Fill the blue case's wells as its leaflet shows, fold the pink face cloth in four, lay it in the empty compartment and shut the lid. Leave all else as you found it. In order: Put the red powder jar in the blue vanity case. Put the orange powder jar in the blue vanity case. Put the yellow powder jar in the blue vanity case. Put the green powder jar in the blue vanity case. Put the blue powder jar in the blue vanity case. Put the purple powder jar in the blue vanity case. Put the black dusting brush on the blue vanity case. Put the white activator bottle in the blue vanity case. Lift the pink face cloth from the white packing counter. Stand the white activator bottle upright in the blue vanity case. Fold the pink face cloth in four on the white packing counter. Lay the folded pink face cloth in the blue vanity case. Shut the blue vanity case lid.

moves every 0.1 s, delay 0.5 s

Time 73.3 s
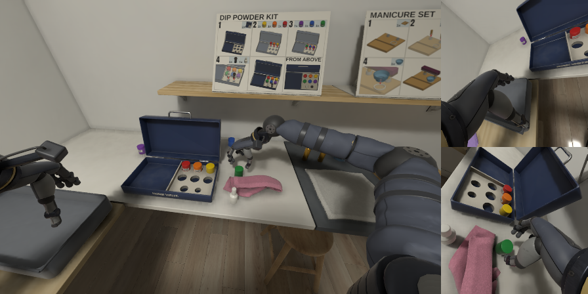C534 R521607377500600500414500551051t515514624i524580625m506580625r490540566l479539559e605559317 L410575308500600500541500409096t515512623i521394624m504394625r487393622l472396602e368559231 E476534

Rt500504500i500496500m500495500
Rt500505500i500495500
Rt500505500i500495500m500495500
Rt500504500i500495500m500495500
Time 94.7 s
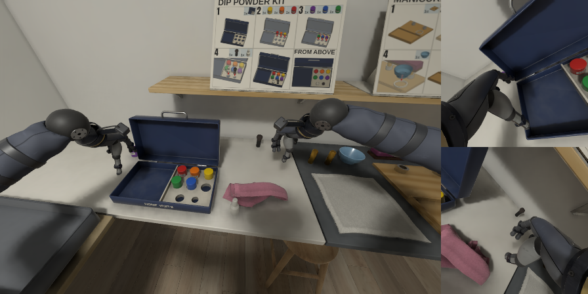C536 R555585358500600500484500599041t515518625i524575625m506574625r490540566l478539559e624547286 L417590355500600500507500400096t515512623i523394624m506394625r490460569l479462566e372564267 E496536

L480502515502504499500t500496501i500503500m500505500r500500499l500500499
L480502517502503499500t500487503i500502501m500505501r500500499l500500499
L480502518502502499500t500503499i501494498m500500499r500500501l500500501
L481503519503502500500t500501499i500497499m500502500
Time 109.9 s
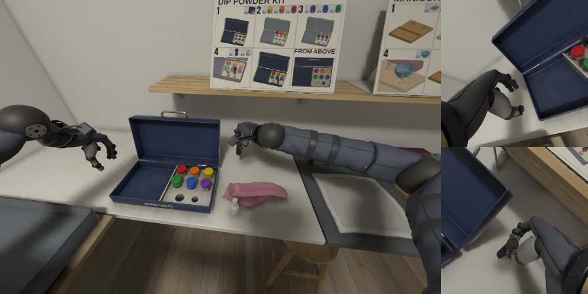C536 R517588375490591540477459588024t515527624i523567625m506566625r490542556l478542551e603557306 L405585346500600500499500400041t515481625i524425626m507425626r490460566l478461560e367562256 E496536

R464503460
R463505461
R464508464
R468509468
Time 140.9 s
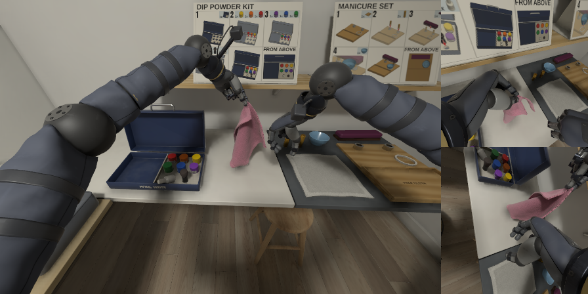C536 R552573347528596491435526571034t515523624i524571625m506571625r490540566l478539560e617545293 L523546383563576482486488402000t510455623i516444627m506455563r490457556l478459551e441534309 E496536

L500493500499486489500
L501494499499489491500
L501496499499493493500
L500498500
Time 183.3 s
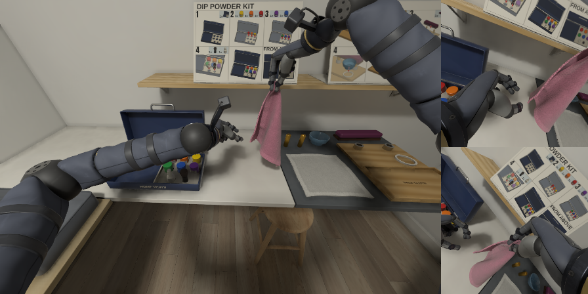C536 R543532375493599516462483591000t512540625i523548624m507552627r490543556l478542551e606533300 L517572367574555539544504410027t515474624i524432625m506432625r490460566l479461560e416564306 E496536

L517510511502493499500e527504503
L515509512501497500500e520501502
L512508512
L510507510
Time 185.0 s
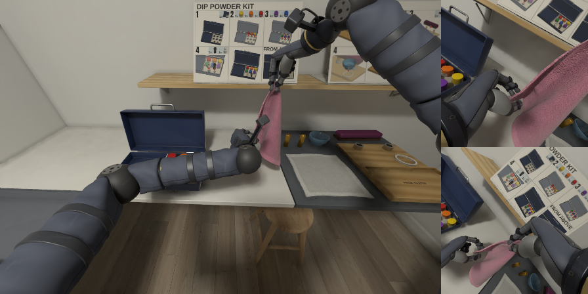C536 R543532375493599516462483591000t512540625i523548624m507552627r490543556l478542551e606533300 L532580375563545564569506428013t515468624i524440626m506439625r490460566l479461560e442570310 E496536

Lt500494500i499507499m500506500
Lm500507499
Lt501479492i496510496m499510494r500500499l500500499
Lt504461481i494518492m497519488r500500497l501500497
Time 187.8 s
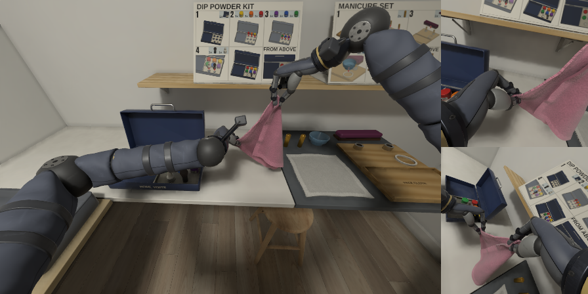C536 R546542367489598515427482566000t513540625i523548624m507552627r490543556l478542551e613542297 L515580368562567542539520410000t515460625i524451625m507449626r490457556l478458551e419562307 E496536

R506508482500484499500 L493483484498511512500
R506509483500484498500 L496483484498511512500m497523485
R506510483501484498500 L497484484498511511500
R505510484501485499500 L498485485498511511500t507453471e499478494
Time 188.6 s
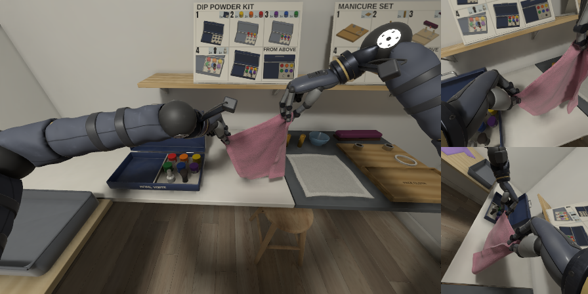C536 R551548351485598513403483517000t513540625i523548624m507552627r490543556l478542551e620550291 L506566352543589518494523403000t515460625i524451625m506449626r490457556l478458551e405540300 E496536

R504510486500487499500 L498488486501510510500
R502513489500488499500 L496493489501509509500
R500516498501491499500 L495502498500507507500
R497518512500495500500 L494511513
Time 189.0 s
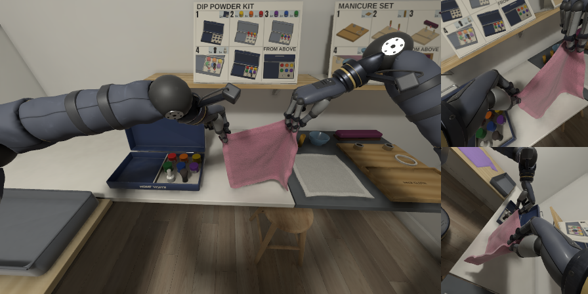C536 R554552344484598511401484495000t513540625i523548624m507552627r490543556l478542551e621552289 L504559346530595510475518405000t515460625i524451625m506449626r490457556l478458551e406531297 E496536

R497517524 L496518523
R498515529 L498518529500500500500
R500514530 L500517530
R501515529 L501517529502500501500
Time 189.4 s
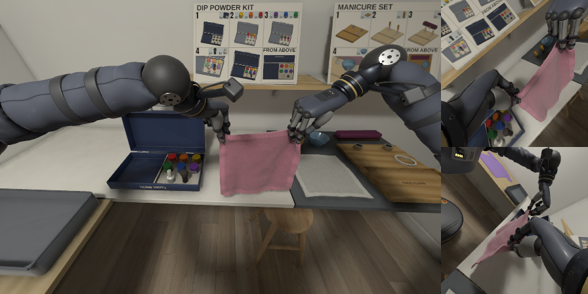C536 R555558340483598510404486478000t513540625i523548624m507552627r490543556l478542551e622555289 L503557342518598508461515409000t515460625i524451625m506449626r490457556l478458551e406528297 E496536

R501517529502500499500 L501519529503500501500e509510507
R501521529e488502511 L501522529504500502500e508510506
R501524528502501500500 L501526528505500502500e509512507
R501526528502501500500 L501527527506500503500
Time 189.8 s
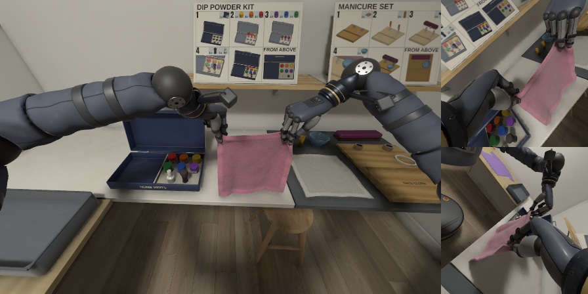C536 R554565351483598509404485476000t513540625i523548624m507552627r490543556l478542551e617558295 L502565353518598508460514410000t515460625i524451625m506449626r490457556l478458551e408534299 E496536

R502528528503500500500 L502528526506500503500
R501528527503500500500 L502528527506499503500
R501527527504500499500 L502527527506499503500
R501525528505500499500 L501525528505499504500
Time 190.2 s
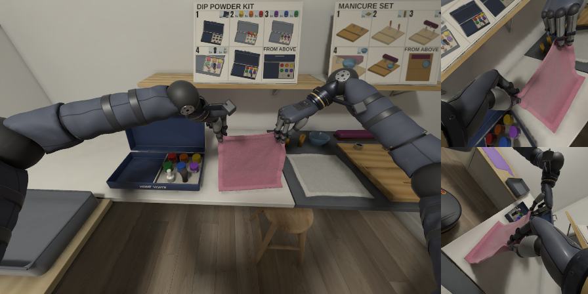C536 R554572362483598510404486476000t513541625i523548624m507552627r490543556l478542551e612558299 L502572364515598512459517410000t515460625i524451625m506449626r490457556l478458551e411537302 E496536

R501523528506500500500 L501524528503499504500
R501522527507500500500 L502523528502499504500
R502520525508500499500 L502520526501499504500e521508506
R502517521507500499500 L501516522501499504500e520504505
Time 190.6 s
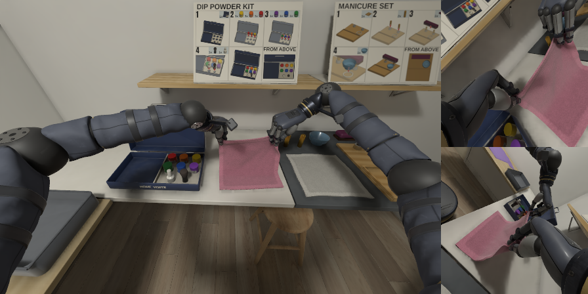C536 R555585374483598513404486476000t513541625i523548624m507552627r490543556l478542551e606561304 L503584376511597520459523412000t515460625i524451625m506449626r490457556l478458551e415543305 E496536

R501511514505500499500 L501511515501499503500
R500505506
hold
hold
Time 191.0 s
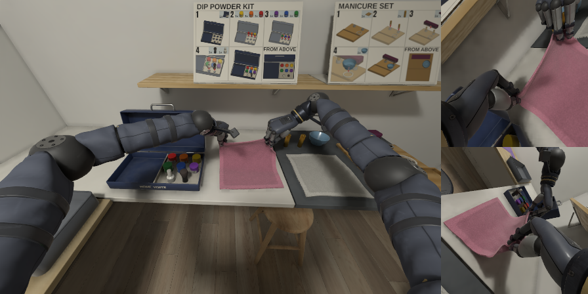C536 R555596388483596523404490474000t513541625i523548624m507552627r490543556l478542551e595564310 L503596390504597523459523412000t515460625i524451625m506449626r490457556l478458551e426550309 E496536

hold
hold
R501499496497500501500 L500499496497500498500
R501497491493499501500 L500498490494499496500
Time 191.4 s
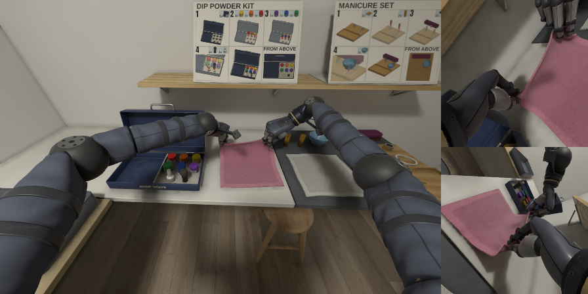C536 R556599392484595527404491474000t513541625i523548624m507552627r490543556l478542551e592564312 L503599394501597524459522412000t515460625i524451625m506449626r490457556l478458551e430551310 E496536

R501496487490497500500 L500497485491498494500
R502496484488496500500 L500497482489498493500
R503498480487496500500 L500498479488498492500
R502500477488496500500 L501500475489497492500
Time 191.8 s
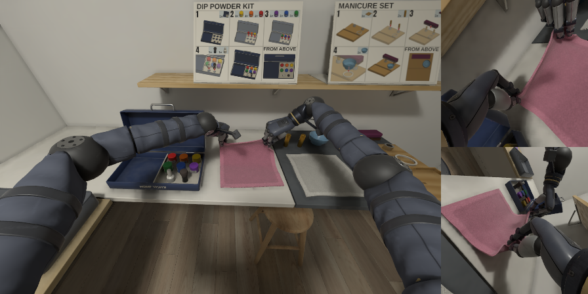C536 R556599391484595527404491474000t513541625i523548624m507552627r490543556l478542551e592564312 L503599393501597524459522411000t515460625i524451625m506449626r490457556l478458551e430551310 E496536

R502505472491497500500e521509489 L501505471492498495500
R502510468495499499500e534516482 L501509468496499497500
R502513467e537518477 L501513467
R501514469499500501500e533516475 L501515469
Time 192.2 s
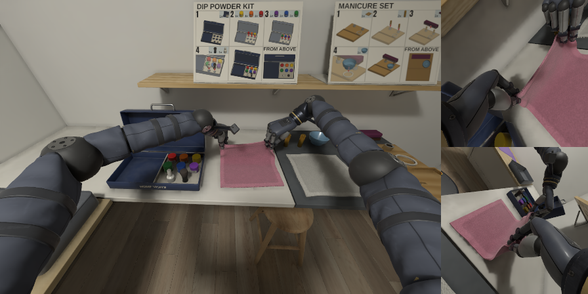C536 R556597385482598511405486472000t513541625i523548624m507552627r490543556l478542551e590562313 L504598386510599510464513408000t515460625i524451625m506449626r490457556l478458551e427551309 E496536

R501517472 L501518473
R501521476 L500521476
R502522481 L500521480499500500500e494506498
R502521485 L499520485
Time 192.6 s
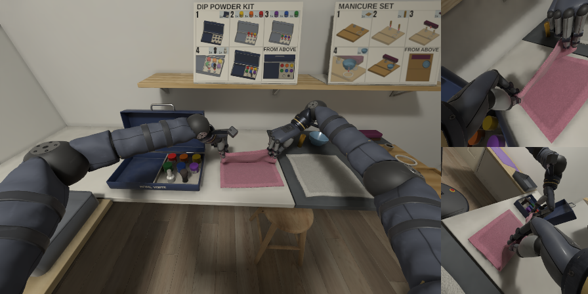C536 R557601371484599500406484470000t513541625i523548624m507552627r490543556l478542551e601568306 L505601372518598502467507406000t515460625i524451625m506449626r490457556l478458551e418553307 E496536

R501518489 L500518490
R500515493t508545472 L500516493i492523488
R501509496t506534482i497490494m498482488r500499502l500499501 L499509496t504465481i495515492m499514490r500501502l500501501
Rt503509495i500505499m499499495r500499504l501498505 L499503498t501490495i499498499m500498497r500501504l501502505
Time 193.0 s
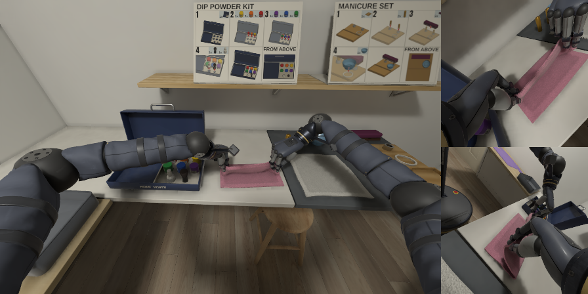C536 R558610360483598499406483470000t513541625i523548624m507552627r490543556l478542551e611574297 L505610361517598501467507406000t515460625i524451625m506449626r490457556l478458551e414556306 E496536

Rt502490499i501517502m500512498r500498508l500499506 Lt500509499i500490499m501487499r500503507l501503506
Rt502486500i501517501m501512498l501499507 L500500500t500514500i499485500m501486501r500502507l501501506
Rt502483501i499514501m501511499r500499505 Lt500516500i499486499m501487501r500501505l500500504
Rt500493501i499506500m500506500 Lt500507500i500492500m500495500r500500502l500500503
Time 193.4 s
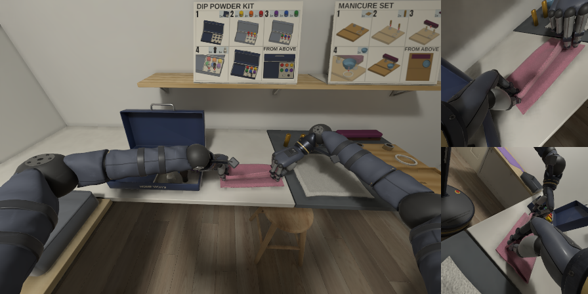C536 R558616356482598499406483470000t513541625i523548624m506553627r490542556l478542551e613577294 L505616358518598501467507406000t515460625i524451625m506449626r490457556l478459551e413559305 E496536

Ri500501500m500501500 Lt500501500i500499500m500499500r500500502
R500499499t500501500i500498500m500499501r500500501 L499499499m500502500r500500501
R505495496t500501500m500498501 L495495496
R510490493t500499500i500500501m500500501 L490490492t500501500i500499500m500499500
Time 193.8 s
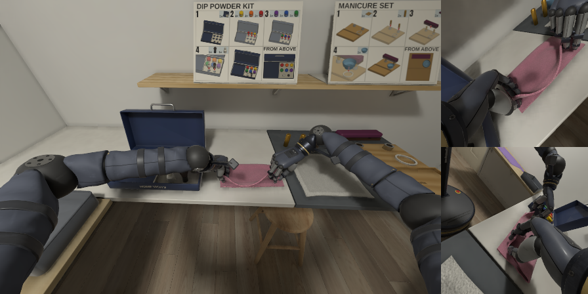C536 R558616356482598499406483470022t515529624i524566625m507565625r490540565l479539559e614577294 L505616358517598501467506406021t515471624i524435625m506435625r490460564l479461558e413559305 E496536

R511483492i500501500 L489483491
R511477493t500497500i500503500m500504500 L491477492500501500500t500503500i500496500m500496500
R509473495500502499500m500503500e508486496 L495474497500502500500
R507474497500505499500 L500476500500505501500t500503500
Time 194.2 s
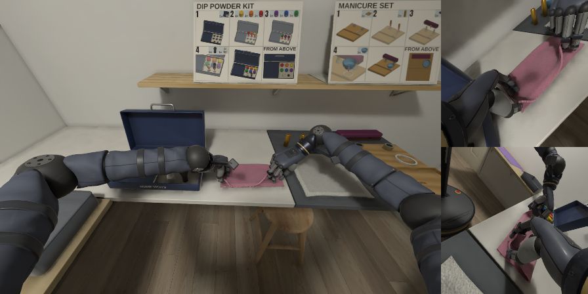C536 R559615356482598499406483470024t515528624i524566625m507566625r490540566l479539559e614576293 L504615357517598501467506406023t515472624i524434625m506435625r490460566l479461560e412559305 E496536

R506480495500510499500 L507486503500510502500
R507488493500515498500 L513496505500514502500i500499500m500499500
R508491493499518498500 L515500506500515502500
R508491493499518498500 L516500505500516502500t500501500m500499500e514496506
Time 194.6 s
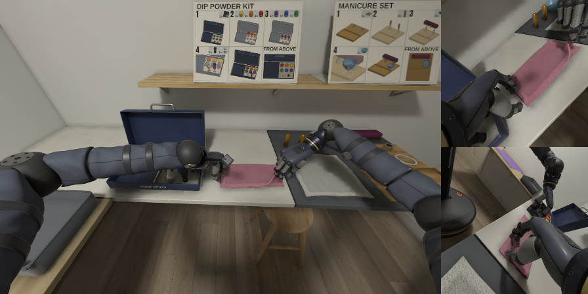C536 R564606353483599500406484471029t515525624i524569625m507569626r490540566l479539559e618572291 L500606354518598501466507406029t515475624i524431625m506431625r490460566l479461560e407554303 E496536

R508492492499518498500 L515501505500516502500
R508492492499518498500 L515501505501516502500t500501500i500499500m500499500
R508491493499518498500 L515501505501516503500
R509491493499517498500 L515501505501517503500t500501500i500499500m500499500
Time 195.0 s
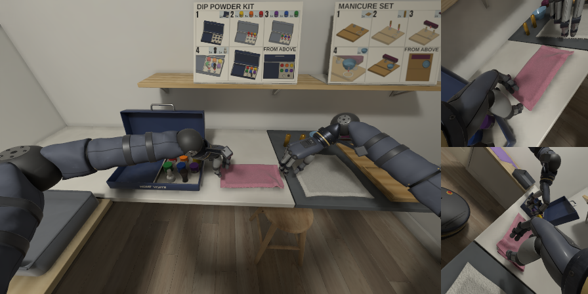C536 R566600351485599502402486488030t515525624i524569626m507569626r490540566l479539559e623570286 L504603355515599498452506413032t515476624i524430625m506430625r490460566l479461560e409552303 E496536

R509491492499517498500e511486479 L516501505501517502500
R508492493499518498500 L515502504501516502500t500502500i500499500m500499500
R508492493499518498500 L515501504502516502500t500501500
R508492493498518498500 L515501505502516502500t500501500i500499500m500499500
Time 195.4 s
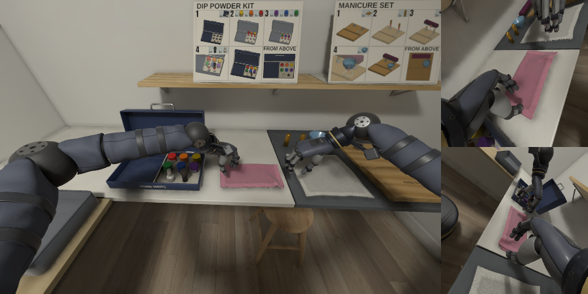C536 R571596348490599504402489518030t515524624i524569626m507569626r490540566l479539559e631566274 L511603358510599495430504429034t515477624i524429625m507429625r490460566l479461560e417552307 E496536

R508491493498518498500 L515501505502516502500
R508491493498517499500 L515501505502516502500t500501500i500499500m500499500
R508491492498517499500 L515501505502517502500
R508492493498518499500 L515501505502517502500t500502500i500499500m500499500
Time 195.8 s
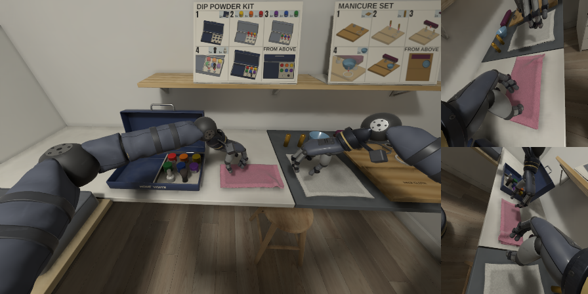C536 R574592345494600505410493543030t515524624i524569626m507569626r490540566l479539559e635561265 L518604360505600495414502448036t515479624i524428625m507428625r490460566l479461560e426555310 E496536

R508492493498518498500 L515501505502516501500t500501500
R508492494498517499500 L514501504502515501500t500501500m500499500
R507493495499513499500 L510501503502512501500
R504495496499508499500 L507500502502508501500
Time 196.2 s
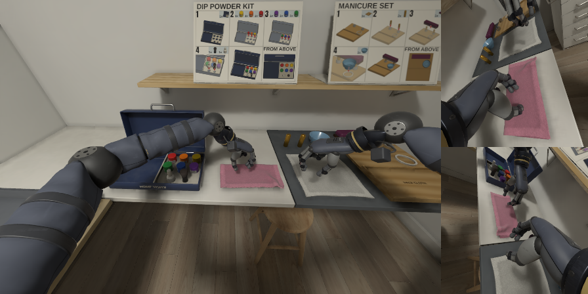C536 R578589341498600503425496566030t515524624i524569626m507569626r490540566l479539559e637558259 L524604362501600496404500471037t515479624i524427625m507427625r490460566l479461560e437559311 E496536

R501498498499504500500 L503500502501504500500
hold
R500500500
hold
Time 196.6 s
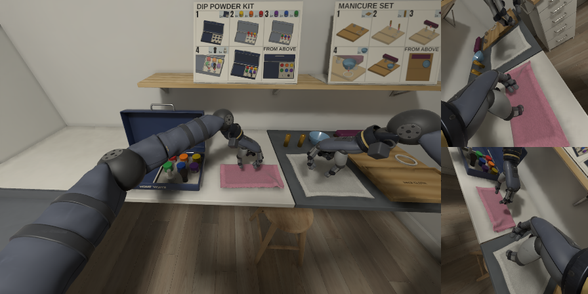C536 R581586339499600501441499581030t515524624i524569626m507569626r490540566l479539559e638557255 L529605364499600499400499491039t515480624i524426625m507426625r490460566l479461560e447560312 E496536

Li500499500
Lt500504501i500495501m500498500r500500501
Lt500513502i499486502m499490502r500502512l501501504
Lt500523501i498476501m498479502r498488541l501499526
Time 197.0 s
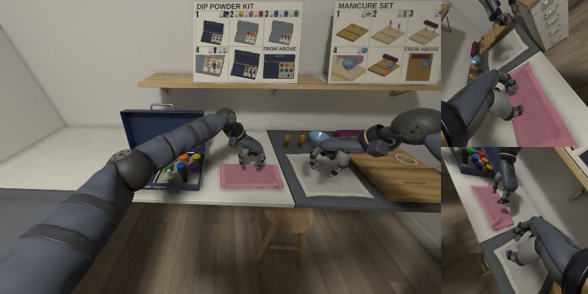C536 R582585338500600500446500584030t515524624i524569626m507569626r490540566l479539559e638556254 L531605364499600500400499496040t515480624i524426625m507426625r490460566l479461560e451560311 E496536

Lt501525498i498476498m498474500r497454553l497476546
Lt501518497i498484497m498479498r497436538l492441538
Lr499448513l492439514
Lt500504499r501479500l497465497
Lr501491498l500488495
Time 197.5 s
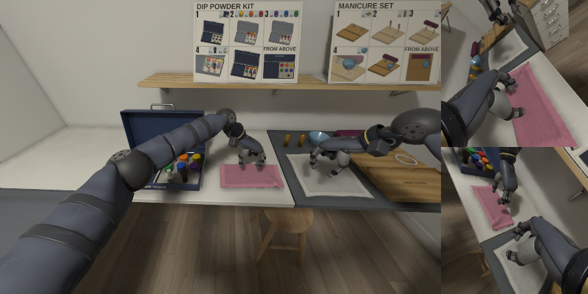C536 R582585338500600500446500584030t515524624i524569626m507569626r490540566l479539559e638556254 L531605364499600500400499496058t514490626i523415627m506419627r490462575l479463563e451560311 E496536

L500500499i500502501r500498499l500495498
L500503499t500495502i500505502m500502501
L500506500t500497501i500504501m500504500r500503500l500501500
L501507500500501500500t500492502i500506501m500503500
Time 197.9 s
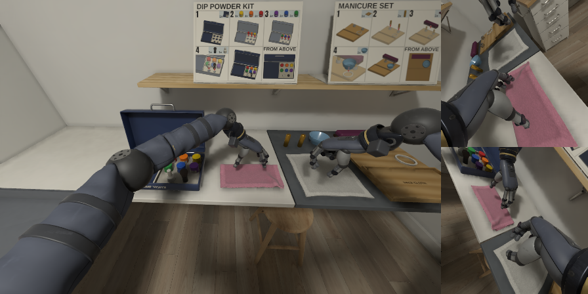C536 R582585338500600500446500584030t515524624i524569626m507569626r490540566l479539559e638556254 L531605364499600500400499496096t515512623i521394624m504394625r487398623l472402606e451560311 E496536

L501507500t500478504i500513502m500507500r500505500l500501501
L501507500500501500500t500497500i500501500m501500500
L501507500t500491501i500504500m500503500r500505500l500501500
L501507499500501500500t500509498i500497499m500503500r500503500l500502501e502501500
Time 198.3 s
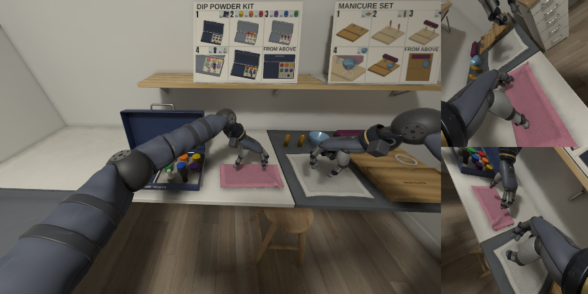C536 R582585338500600500446500584030t515524624i524569626m507569626r490540566l479539559e638556254 L531606364499600500400499496096t515509624i521399626m504396626r488396622l472399604e451561311 E496536

L500507500t500501500i500499500m500502500r500504500l500503501e501499500
L500506500500501500500t500485500i500507501m500505500l500502501e502501500
L500507500t500501499i500502499r500505500
L501507500500501500500t500505498m500505500l500503501
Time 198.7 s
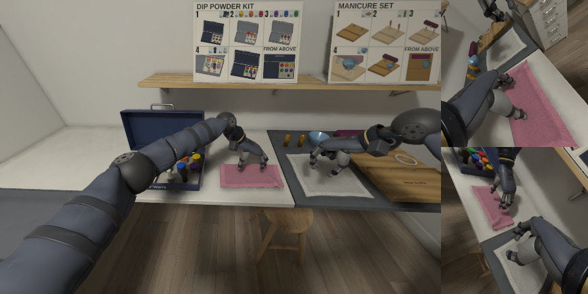C536 R582585338500600500446500584030t515524624i524569626m507569626r490540566l479539559e638556254 L531609364499600500400499497081t515498626i521405626m504399626r488402622l472402605e452563311 E496536

L501507500t500507498i500498499m500505500r500504500l500504502
L501508500i500503500
L500510500t500497500m500503500
L500510500t500490500i500505500m500503499
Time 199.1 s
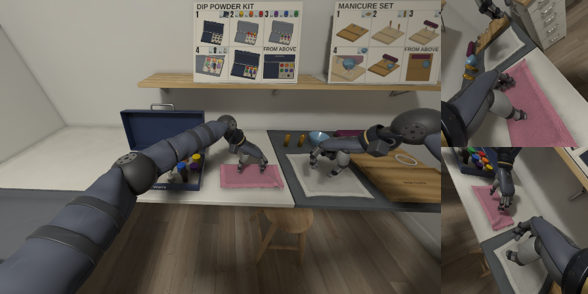C536 R582585338500600500446500584030t515524624i524569626m507569626r490540566l479539559e638556254 L531612364499600500400499499069t515491626i521410627m504405625r488406622l472404607e453563311 E496536

L500509499t501478499i500510500m500506499
L500505499t500496500i500502500m500502500r500504500l500504501
Lt499508500i500497500m500498501r499500500l501500500
L499502500t499500500i500503500m500504501r500503500l500504500
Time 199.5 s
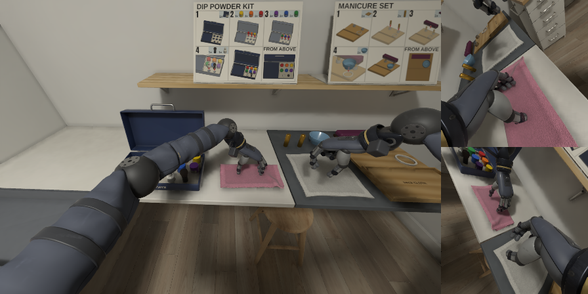C536 R582585338500600500446500584030t515524624i524569626m507569626r490540566l479539559e638556254 L532616364499600500400499499073t515498624i521410626m504410625r488410622l472408608e454566311 E496536

Lt500497500i500504500r500505500l500505500
Lt500497500l500506500
Lt500497500i500504500m500505500r500505500l500505500
Lt500497500i500505500m500505500r500505500l500505500
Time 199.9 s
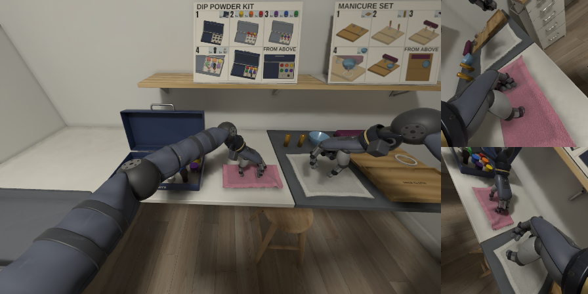C536 R582585338500600500446500584030t515524624i524569626m507569626r490540566l479539559e638556254 L532618364499600500400499499061t515489625i521414626m504413625r488412622l472410609e454567311 E496536

Lm500505500r500505500l500505500
Lt500496500i500505500m500505500r500505500l500505500
Li500505500m500505500r500505500l500505500
Lt500496500i500506500m500505500r500505500l500505500
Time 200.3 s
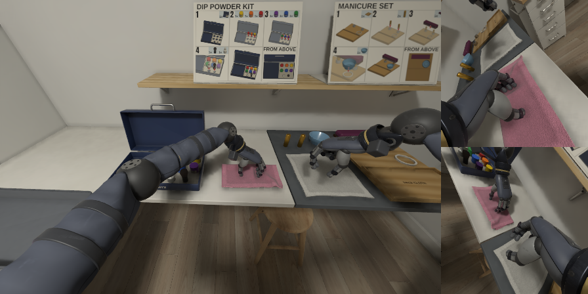C536 R582585338500600500446500584030t515524624i524569626m507569626r490540566l479539559e638556254 L532618364499600500400499499056t515488625i521417626m504417626r488417622l473417609e454567311 E496536

Lt500496500i500506500m500505500r500505500l500505500
Lt500495500i500506500m500505500r500505500l500505500
Lt500495500i500506500m500505500r500505500l500505500
Lt500494500i500506500m500505500r500505500l500505500
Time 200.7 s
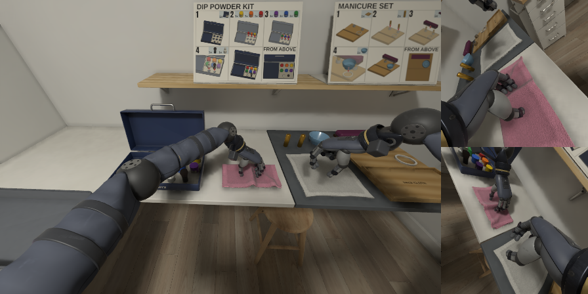C536 R582585338500600500446500584030t515524624i524569626m507569626r490540566l479539559e638556254 L532618364499600500400499499047t515485625i521423626m504423625r488423622l473424609e454567311 E496536

Lt500494500i500507500m500505500r500505500l500505500
Lt500493500i500507500m500505500r500506500l500505500
Lt500493499i500507499m500505500r500506500l500505500
Lt500493499i500507499m500505500r500506500l500505500
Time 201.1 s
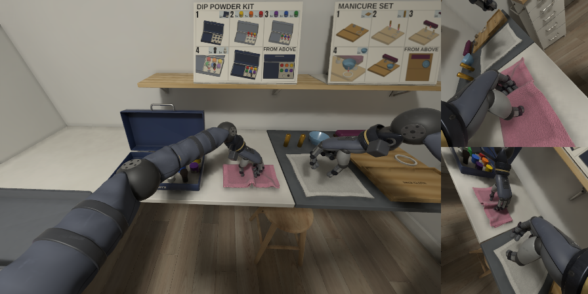C536 R582585338500600500446500584030t515524624i524569626m507569626r490540566l479539559e638556254 L532618364499600500400499499037t515481625i521430626m504429625r488430622l472430609e454567311 E496536

Lt501493500i500507500m500505500r500506500l500505500
Lm500505500r500506500l500505500
Lt500493500i500507500m500505500r500506500l500505500
Lt500491499i500509499m500506500r500506500l500505500
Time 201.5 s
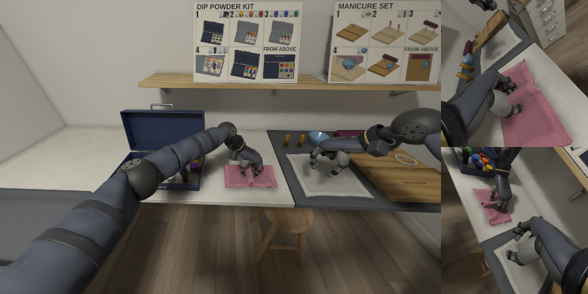C536 R582585338500600500446500584030t515524624i524569626m507569626r490540566l479539559e638556254 L532618364499600500400499499023t514475625i521437626m504435625r488437622l472437609e454567311 E496536

Lt500495499i500509499m500506500r500506499l501505500
Li500510498m500507500r500506499l501505500
Li500504499m500507499r500505500l500505500
Lm500508499l500503500
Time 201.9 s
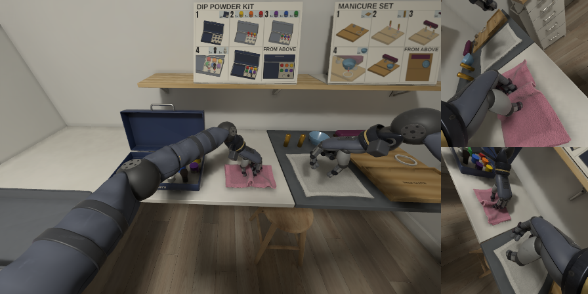C536 R582585338500600500446500584030t515524624i524569626m507569626r490540566l479539559e638556254 L532618364499600500400499499015t515472626i521442627m504440626r487444622l472443609e454567311 E496536

Lt500492499i499503499m500504499r500502500
Lt502475493i499513495m500507496
Lt505459483i498522490m501511493
Lt507449472i496528485m501515491
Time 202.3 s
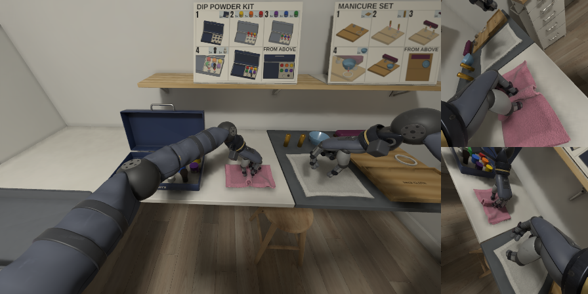C536 R582585338500600500446500584030t515524624i524569626m507569626r490540566l479539559e638556254 L532618364499600500400499499010t515472626i521448626m504446627r487451622l472450609e454567311 E496536

hold
L500501500
L500494500i496528485
L500485499
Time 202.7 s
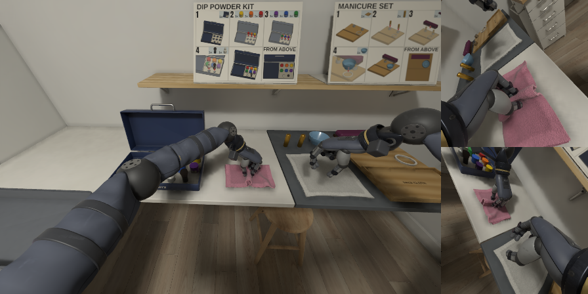C536 R582585338500600500446500584030t515524624i524569626m507569626r490540566l479539559e638556254 L532618364499600500400499499006t515469626i522449626m504448626r487453622l472451609e454567311 E496536

L499477499
L499473499
L496470498500498500500
L493468495500495500500e481481502
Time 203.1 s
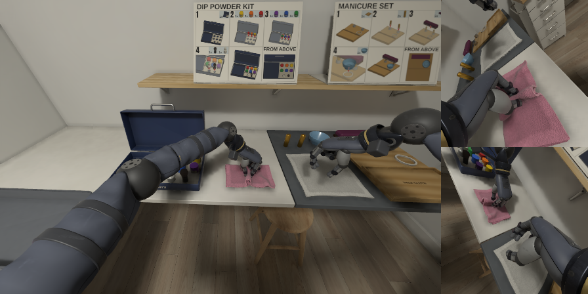C536 R582585338500600500446500584030t515524624i524569626m507569626r490540566l479539559e638556254 L532617364499600500400499499004t516467625i522449626m506448626r487453622l472451609e454566311 E496536

L488466492500491500500e471478502
L485464488500488499500m499516492e465478500
L482463485500487499500e462477497
L482465485500487499500
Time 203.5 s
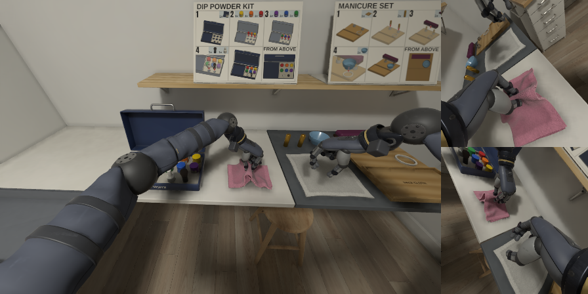C536 R582585338500600500446500584030t515524624i524569626m507569626r490540566l479539559e638556254 L532608364499600500400499499004t515467625i522449626m506448626r487453622l472451609e453563311 E496536

L485471488499488499500t507452473
L489479491499491500500
L494489495
L499496498500499500500
